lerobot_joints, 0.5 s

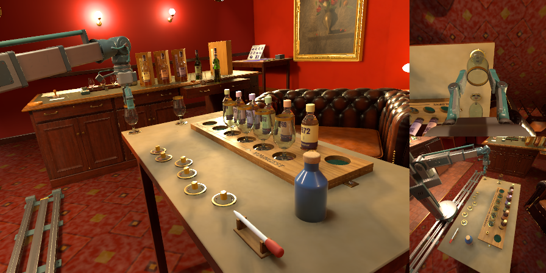R joints 23 97 121 115 0 -97 30, 688 -268 119, 0 0 -100, 80 60 0, 45. Torso joints 575. Base. Camera -310 -791 309, 93 21 -31, 19 -98 -9
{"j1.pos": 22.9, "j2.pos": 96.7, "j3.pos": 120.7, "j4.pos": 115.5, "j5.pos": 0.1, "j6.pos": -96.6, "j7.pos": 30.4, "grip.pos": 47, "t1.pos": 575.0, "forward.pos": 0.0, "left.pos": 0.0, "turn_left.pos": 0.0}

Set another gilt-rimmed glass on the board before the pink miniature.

{"j1.pos": 24.9, "j2.pos": 100.1, "j3.pos": 127.6, "j4.pos": 122.4, "j5.pos": 0.2, "j6.pos": -99.9, "j7.pos": 28.4, "grip.pos": 38, "t1.pos": 575.0, "forward.pos": 0.1, "left.pos": 0.0, "turn_left.pos": 0.0}
